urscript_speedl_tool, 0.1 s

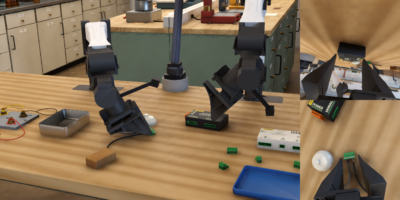R -26 460 1131, 44 89 9, 17 2 -99, 46. L 187 438 1165, -59 73 35, -50 0 -87, 75. Camera 479, -1 32 95, 100 4 0

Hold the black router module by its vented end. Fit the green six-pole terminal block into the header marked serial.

speedl(in_tool([-0.003, -0.001, 0.007, 0.00, 0.00, 0.00]), a=5) # right
rq_move(99) # right
speedl(in_tool([0.027, 0.004, 0.027, 0.00, 0.00, 0.00]), a=5) # left
rq_move(1) # left
